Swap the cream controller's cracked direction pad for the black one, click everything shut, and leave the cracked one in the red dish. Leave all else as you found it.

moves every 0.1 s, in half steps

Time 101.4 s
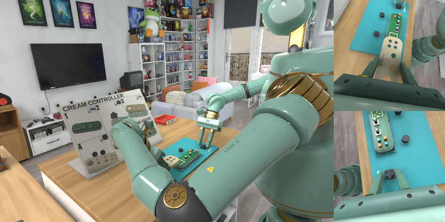C517 R537608461468587462424500565023e612558527 L491597405540579547576500435057e503562316

hold
hold
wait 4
R500472500
R498444496
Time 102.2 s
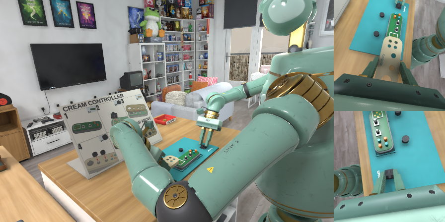C517 R537607461468587462424500565022e611558527 L491597405540579547576500435057e503562316

R481438476
R462450452
R446472434500498500500
R438488425
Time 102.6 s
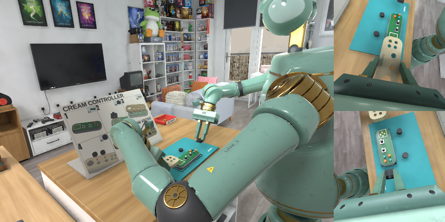C517 R530596453468587462424500564022e599556524 L490597405540579547576500435057e503562316

R436498421499498502500
R436498421
R436500421
R438500425502498501500
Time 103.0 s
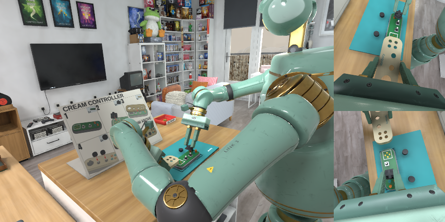C517 R517596436469587461423501564022e579558513 L491597405540579547576500435057e503562316

R446504434
R460510448
R476520470499500502500
R489528488
